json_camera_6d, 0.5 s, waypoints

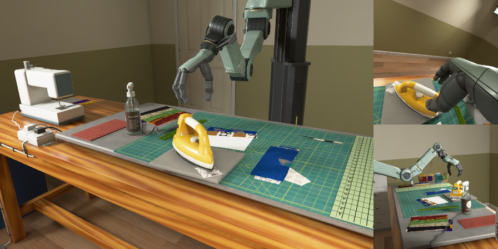R 33 -92 1001, 10 99 13, -95 13 -28, 60, tips 19 16 149, 28 96 150, 5 95 150, -16 96 146. Camera 454, -4 -95 -32
{"arm": {"position": [0.033, -0.092, 1.001], "rotation": [0.296, 0.094, -0.951, -0.950, 0.132, -0.282], "gripper": 0.060, "thumb": [0.019, 0.016, 0.149], "index": [0.028, 0.096, 0.150], "middle": [0.005, 0.095, 0.150], "ring": [-0.016, 0.096, 0.146]}}

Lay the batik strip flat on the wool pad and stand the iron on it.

{"done": true}
